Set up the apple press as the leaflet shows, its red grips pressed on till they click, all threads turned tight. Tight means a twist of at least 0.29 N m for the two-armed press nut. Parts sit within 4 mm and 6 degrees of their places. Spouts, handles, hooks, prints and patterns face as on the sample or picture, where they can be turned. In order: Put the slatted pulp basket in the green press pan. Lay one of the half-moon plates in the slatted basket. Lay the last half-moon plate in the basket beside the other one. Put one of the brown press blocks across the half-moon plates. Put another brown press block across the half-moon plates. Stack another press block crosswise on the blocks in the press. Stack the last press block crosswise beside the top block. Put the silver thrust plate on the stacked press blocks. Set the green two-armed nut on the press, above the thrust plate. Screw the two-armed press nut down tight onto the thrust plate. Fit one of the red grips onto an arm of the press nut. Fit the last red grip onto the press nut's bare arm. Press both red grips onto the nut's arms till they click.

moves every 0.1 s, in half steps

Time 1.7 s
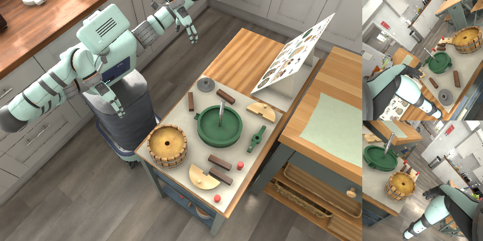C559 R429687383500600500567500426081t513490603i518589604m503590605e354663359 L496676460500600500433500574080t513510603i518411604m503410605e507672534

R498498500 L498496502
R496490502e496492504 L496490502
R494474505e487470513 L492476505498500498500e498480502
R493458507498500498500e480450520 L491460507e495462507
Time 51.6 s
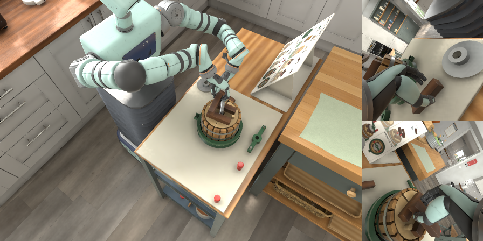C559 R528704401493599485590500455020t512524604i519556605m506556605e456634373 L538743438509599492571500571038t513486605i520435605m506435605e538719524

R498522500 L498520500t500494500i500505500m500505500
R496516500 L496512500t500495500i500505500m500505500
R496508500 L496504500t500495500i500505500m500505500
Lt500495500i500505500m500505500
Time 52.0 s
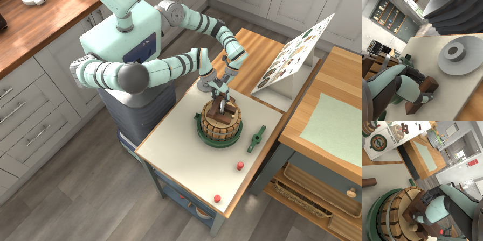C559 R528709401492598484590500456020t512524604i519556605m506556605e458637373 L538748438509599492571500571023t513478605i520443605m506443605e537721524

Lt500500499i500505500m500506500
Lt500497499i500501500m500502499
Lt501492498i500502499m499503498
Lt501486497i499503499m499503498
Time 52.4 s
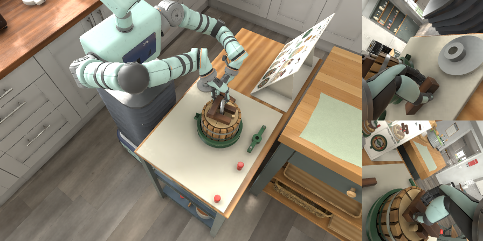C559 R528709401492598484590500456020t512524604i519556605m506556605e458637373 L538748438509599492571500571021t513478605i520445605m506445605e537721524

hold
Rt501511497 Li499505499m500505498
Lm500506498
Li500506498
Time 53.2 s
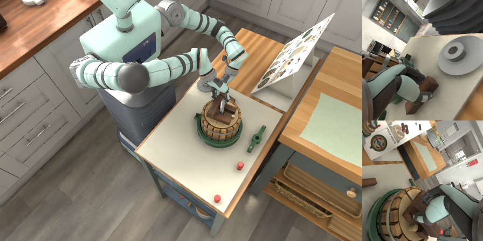C559 R528709401492598484590500456020t512524604i519556605m506556605e458637373 L538748438509599492571500571019t513476605i520444605m505444605e537721524

Rt499500500i500499500m500499500 L498472498500498500500
Rt500499500i500501500m500501500 L501462494500488500500
R496494498t500499500i500502500m500502500 L509454487500476500500e513486493
R496488500t500498500i500503500m500503500 L514448481500468500500
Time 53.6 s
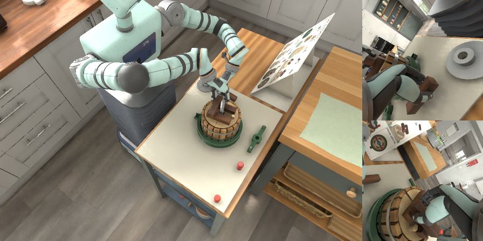C559 R528709401492598484590500456023t512522605i519557605m506557606e458636373 L539740436509599493564500577019t513476605i520444605m505444605e539717524

R498480500t500498500i500503500m500503500 L516446474500464500500
R498470500t500495500i500504500m500505500 L517446470500462500500
R494462501500496500500t500498500i500501500m500502500 L517448468500464500500
R479462510502486500500t500493500i500506500m500506500 L517452466500464500500
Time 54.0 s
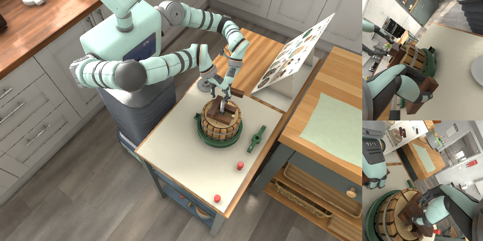C559 R528703401492598484590500457030t512518605i520561605m506561606e456634373 L544729430511599496540499592019t513476605i520444605m505444605e545711520

R464470518502476498500t500490500i500509500m499509500 L517452464498462498500e519480464
R450484523504470498500 L516454460498464498500
R442498526504466500500 L516454458500464500500
R440512524504464500500 L514458456500462500500
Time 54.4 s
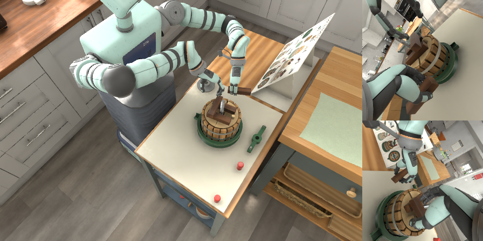C559 R518700406497599484598499478048t512509605i520570605m505570606e449632366 L548720422512599499512499599019t513476605i520444605m505444605e549705511

R440522522506464499500 L514460454500462498500
R442528520506464501500 L511462453500464498500
R443534518506464501500 L509464449498464500500
R447538517506464501500 L509464447498464500500
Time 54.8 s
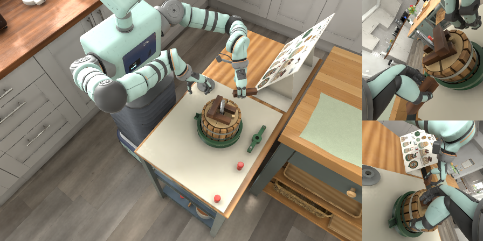C559 R506706411501599488600499506049t512509605i520570605m505570606e442638356 L552712411511599503484499599019t513476605i520444605m505444605e553697499

R449540517504464502500 L507466447500464498500e501476430
R453542517504464502500 L503470447500462498500
R456546518506464501500 L498472444500462498500
R458548518506464503500 L492476442498464498500
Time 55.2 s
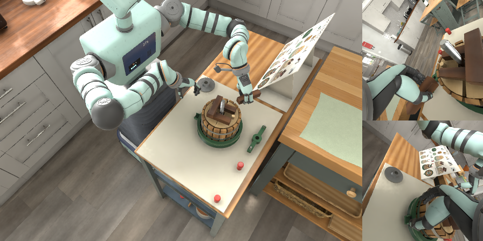C559 R497715414503600491595500530049t512509605i520570605m505570606e439649349 L553707400511599506460499591019t513476605i520444605m505444605e553691484

R462546518504466504500 L488480443498464500500
R473532513502476502500 L483482445500464500500
R485516508502486500500 L475486448500464498500
R492504505 L463490455498462498500
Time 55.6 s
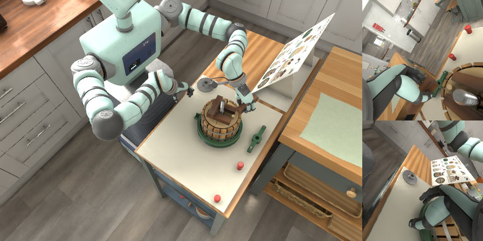C559 R491724417503600494587500550049t512509605i520570605m505570606e437656345 L550703388509599509436499577019t513476605i520444605m505444605e549683468

L452492465498462500500
L444494479500464500500
R500498502 L443494494500466500500
L458494502498476500500
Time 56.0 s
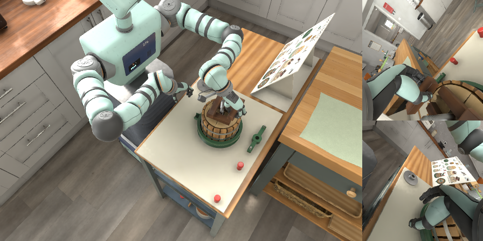C559 R490724417504600495586499551049t512509605i520570605m505570606e437657345 L540702381507599511417499556019t513476605i520444605m505444605e543676456

L476496504498486500500
L488498505500494500500
hold
hold
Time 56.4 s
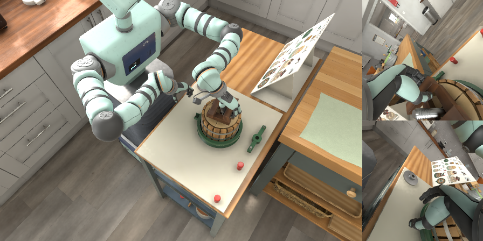C559 R490724417504600495586499551049t512509605i520570605m505570606e437657345 L535702381506599511412500547019t513476605i520444605m505444605e542673455

hold
hold
hold
R498498504 L498496504
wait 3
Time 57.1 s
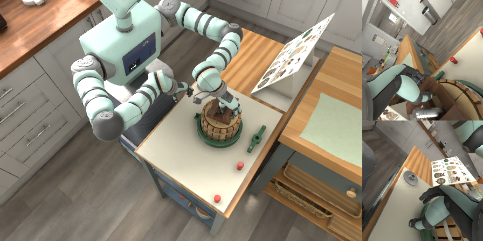C559 R490724418504600495586499551049t512509605i520570605m505570606e437657345 L535702381506599511412500548019t513476605i520444605m505444605e542673455

L493506507504500502500
L487518509508500501500
L489522507
L494522503e498526496
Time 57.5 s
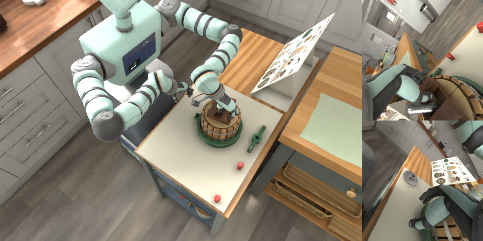C559 R490724418504600495586499551049t512509605i520570605m505570606e437657345 L534706382505599515412498548019t513476605i520444605m505444605e542674455

L498518502
L498512502
hold
hold
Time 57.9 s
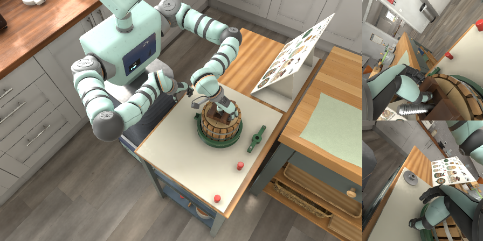C559 R490724418504600495586499551049t512509605i520570605m505570606e437657345 L534709382505599515412498548019t513476605i520444605m505444605e542677454

hold
hold
R514504521500490502500 L500498502t500494498i499503499m500503499
R530512541500478502500 Lt500499500i500500501m500501500
R542520556502470502500 L500496504t500501500i500499500m500499500
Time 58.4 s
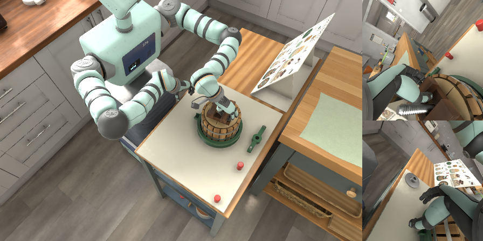C559 R494726422503600495582500557049t512509605i520570605m505570606e442658348 L534709382505599515412498548021t513477605i520444605m505444605e542677454

R549524566502464502500 L498494504t500501500i500498500m500498500
R551524569502462502500 L498488502t500502500i500498500m500497500
R551524571504462502500 L498480502t500502500i500497500m500497500
R551524571504462500500 L498468502t500506500i500495500m500495500
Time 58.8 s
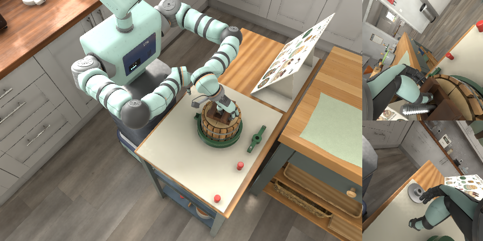C559 R504731434501600497565501576049t512509605i520570605m505570606e457662359 L534708382505599515412498548025t512479605i520442605m505442605e542675454

R551524569502462500500 L500458500t500502500i500499500m500499500
R551524569502462502500 L514456483494510505500t500506500i500494500m500494500
R549522568502464502500 L531460463489520507500t500510500i500490500m500490500
R535516551502472500500 L554486456485526510500t500511500i500489500m500489500
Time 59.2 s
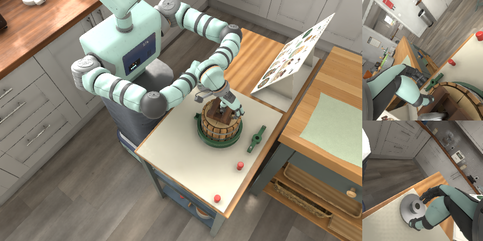C559 R516738451500600499538501592049t512509605i520570605m505570606e469672373 L537699378503599511416497554038t512486605i520435605m505435606e541674454

R519508530502484500500 L570518459483530510500
R508502515500492500500 L573544471481530510500
L571560483481530510500
L566570496483530512500
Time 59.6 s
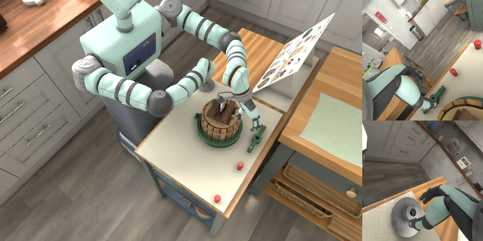C559 R519739456499600499530501595049t512509605i520570605m505570606e471677378 L553707371495600498430497572053t512493605i520428605m505428605e543687459

L560576502485530514500
L555582509485530516500
L548586513485530516500
L540588518485530516500
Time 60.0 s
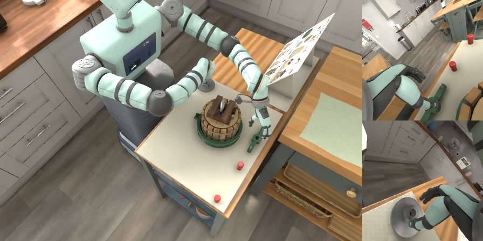C559 R519739456500600499530501595049t512509605i520570605m505570606e471676378 L565726372482598491449498586053t512493605i520428605m505428605e544699466

L532584521487528515500
L520560516493520511500
L507532511497510506500
L498510504498504502500
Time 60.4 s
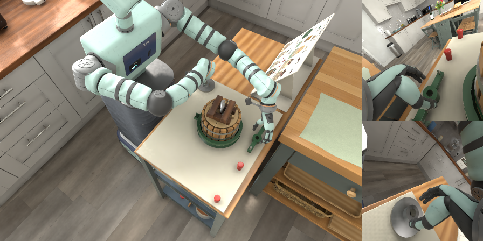C559 R520739456500600499530501595049t512509605i520570605m505570606e471676378 L570740375471595488463500593053t512493605i520428605m505428605e542705467

L498500502
hold
hold
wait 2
R496498498 L496494498
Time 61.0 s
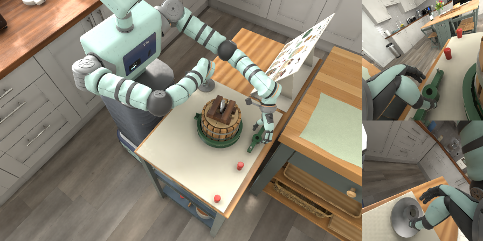C559 R519739456500600499530501595049t512509605i520570605m505570606e471676378 L571740375471595488463500593053t512493605i520428605m505428605e542705467

hold
R498496498
hold
hold
hold
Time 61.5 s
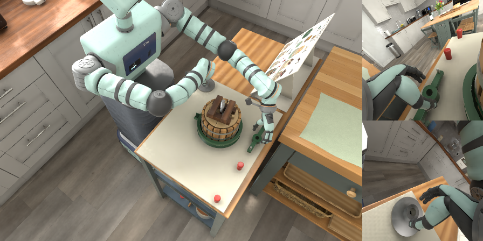C559 R520739455500600499530501595049t512509605i520570605m505570606e471677378 L571740375471595488463500593053t512493605i520428605m505428605e542705467

R496510500502502498500
R498522498t501504500i500497500m500497500
R498526498t501506500i500495500m500495500 L496496500
R496524500m500495500
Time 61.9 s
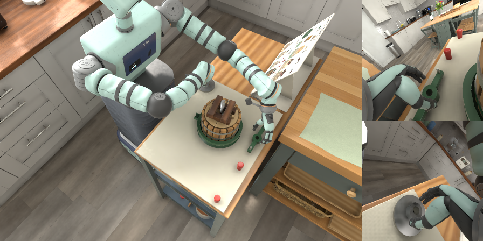C559 R520744455500600500531500595044t513511605i520568605m505568606e471680378 L571740375471595488463500593053t512493605i520428605m505428605e542705467

R498516500t500505500i500495500m500494500
R498508498t500504500i500495500m500494500
R496502498t500504500i500495500m500494500
R496498500t500504500i500495500m500494500
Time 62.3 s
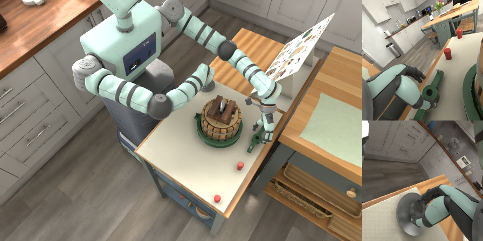C559 R520747455500600500531500595033t513516605i520562605m505561606e471682378 L571740375471595488463500593053t512493605i520428605m505428605e542705467

Rt500499500i500495500m500499500
Rt500503499i500499500m500498499
Rt500508498i500499499m500497498
Rt501512498i500498499m500496498
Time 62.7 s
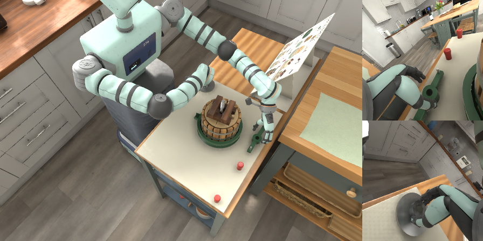C559 R520747455500600500531500595031t513516604i520560605m505560605e471682378 L571740375471595488463500593053t512493605i520428605m505428605e542705467

Rt500508499m500497499
Rt500508499i500496500m500496499
R496486500
R498470498
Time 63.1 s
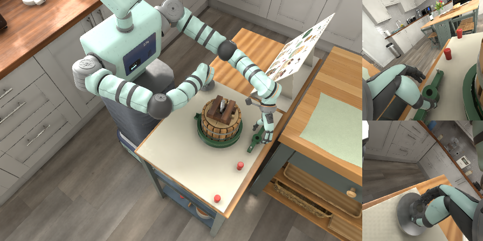C559 R520745455500600500531500595030t513517604i520561606m505560605e471681378 L571740375471595488463500593053t512493605i520428605m505428605e542705467

R500440484500506500500t501508499i499496499m500495499
R501416468500512500500e487440471
R503406451500516500500t501510499i499495499e478432462
R508406441500520500500t501511498e472438461
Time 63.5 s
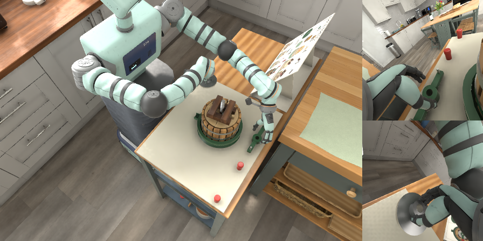C559 R521730449501600500539500592030t513517605i520560605m505559605e468669372 L571740375471595488463500593053t512493605i520428605m505428605e542705467

R511412433500522500500e466446459
R513414428500522500500e464452461
R511418427500522500500e462458464
R513418426500522500500e463458469
